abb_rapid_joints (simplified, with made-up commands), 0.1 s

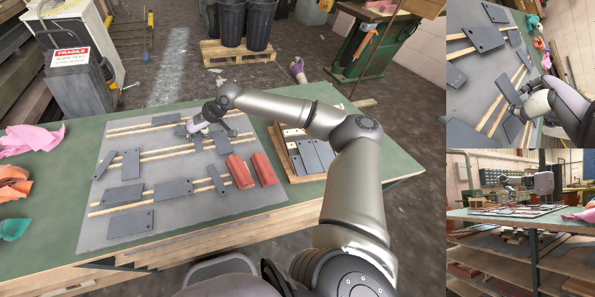R joints 98 46 84 99 -69 -52 -45, 516 -29 906, 21 0 -98, 5 100 1, 12, tips 14 23 105, 14 58 105, 5 38 53, -8 36 47. Torso joints 686. Base. Head -14 53. Camera 124 -20 1351, 59 -15 -80, -25 -97 0
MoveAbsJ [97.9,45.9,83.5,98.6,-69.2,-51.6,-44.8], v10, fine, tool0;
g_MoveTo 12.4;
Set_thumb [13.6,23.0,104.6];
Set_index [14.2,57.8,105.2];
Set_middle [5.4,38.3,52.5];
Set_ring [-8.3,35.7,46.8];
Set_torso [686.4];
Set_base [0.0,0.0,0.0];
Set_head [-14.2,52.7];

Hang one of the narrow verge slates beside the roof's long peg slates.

MoveAbsJ [98.6,59.5,84.9,107.7,-67.7,-54.9,-48.6], v600, fine, tool0;
g_MoveTo 0.0;
Set_thumb [15.3,42.7,98.4];
Set_index [15.6,39.3,99.3];
Set_middle [5.4,37.9,52.9];
Set_ring [-8.3,35.3,47.1];
Set_base [0.0,0.1,0.0];
